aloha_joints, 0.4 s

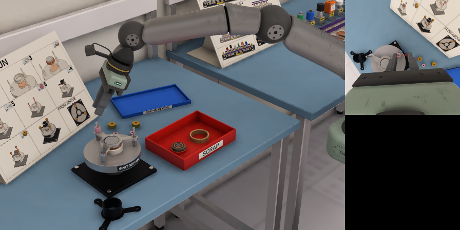R joints 35 53 -6 45 11 54 -13, 680 -468 1030, 42 -23 -88, -48 -88 0, 29. Torso joints 494. Base. Camera 1445 669 1810, -58 -63 -51, -73 68 -2
[0.612, 0.928, -0.101, 0.792, 0.189, 0.940, -0.227, 0.27, 0.494, 0.000, 0.000, 0.000]

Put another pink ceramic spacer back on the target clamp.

[0.785, 0.865, 0.016, 1.023, 0.251, 0.791, -0.527, 0.27, 0.494, 0.000, 0.000, 0.000]
